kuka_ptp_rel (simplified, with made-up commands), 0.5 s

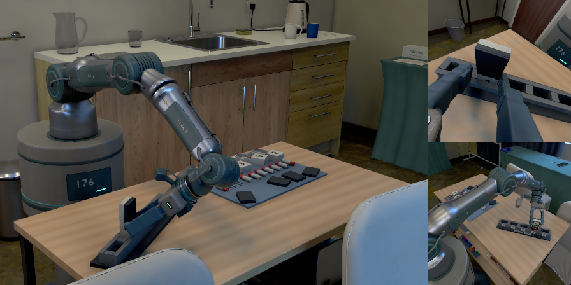R joints -7 70 51 -28 103 -30, 617 -41 69, -59 -53 -61, -67 75 -1, 52. Torso joints 124. Base. Camera 1773 -577 697, -80 51 -32, 53 84 2

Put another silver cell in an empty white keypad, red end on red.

PTP_REL {A1 -6.73, A2 -9.93, A3 14.98, A4 3.43, A5 -13.25, A6 27.10}
GRIP(57.1)
